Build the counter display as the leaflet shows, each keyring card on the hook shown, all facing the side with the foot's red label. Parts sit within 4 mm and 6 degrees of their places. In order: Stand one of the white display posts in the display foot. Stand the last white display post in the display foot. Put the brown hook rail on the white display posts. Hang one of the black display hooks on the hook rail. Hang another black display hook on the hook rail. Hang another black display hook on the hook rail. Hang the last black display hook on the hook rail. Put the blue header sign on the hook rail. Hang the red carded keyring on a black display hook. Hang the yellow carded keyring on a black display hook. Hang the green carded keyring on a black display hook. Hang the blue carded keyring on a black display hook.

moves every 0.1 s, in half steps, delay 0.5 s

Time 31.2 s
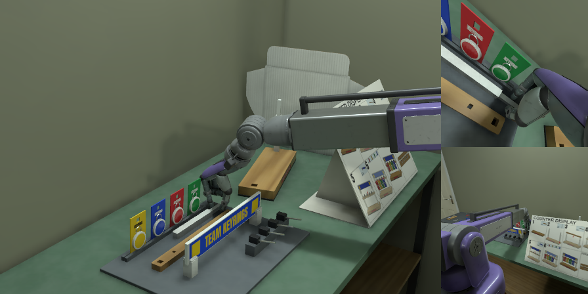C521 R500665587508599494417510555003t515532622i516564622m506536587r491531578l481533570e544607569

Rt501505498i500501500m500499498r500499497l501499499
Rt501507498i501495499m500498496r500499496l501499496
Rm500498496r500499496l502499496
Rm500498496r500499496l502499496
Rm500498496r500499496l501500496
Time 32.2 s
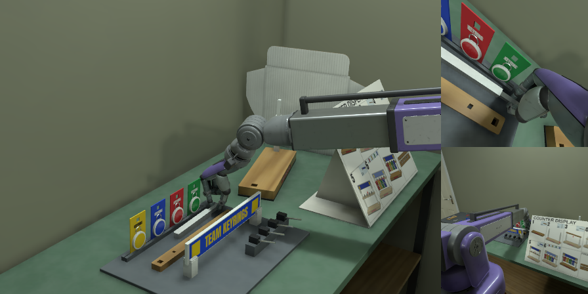C521 R500665587508599494417510555000t516540621i516562622m506535583r492530574l483531565e544607569

R503488500
R501472499
R497450494
R492426486
R488412476501500501500
R481408466503500503500
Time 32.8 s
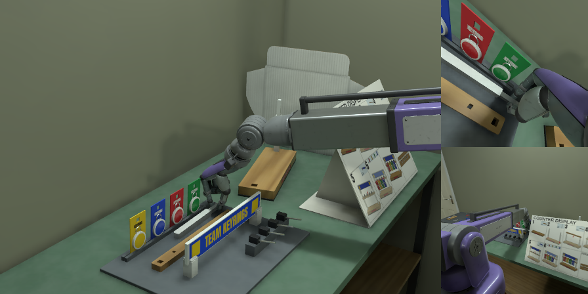C521 R500665587508599494417510555000t516540621i516562622m507533578r492529569l483531561e544607569

R474412456503500506500
R468418447503500506500
R464428440503500506500
R459436434504500507500
R457446433504500507500
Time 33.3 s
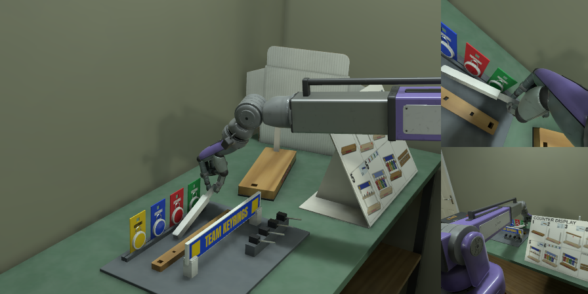C521 R498649583508600495417509555000t516540621i516562622m507533577r492529569l483531561e543596566

R462460437503500506500
R468474444501500504500
R473482451
R475486457501500501500
R475490460
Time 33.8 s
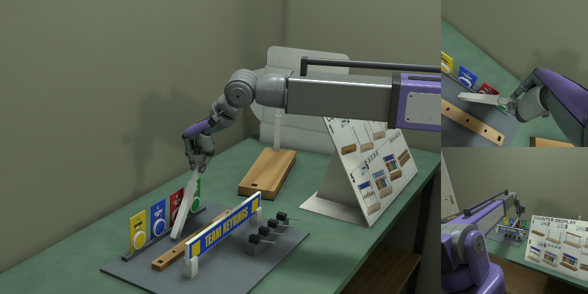C521 R487630567502600499417503556000t516540621i516562622m507533577r492529569l483531561e535578550

R477494461
R478498466
R481498469
R484494471
R488488476
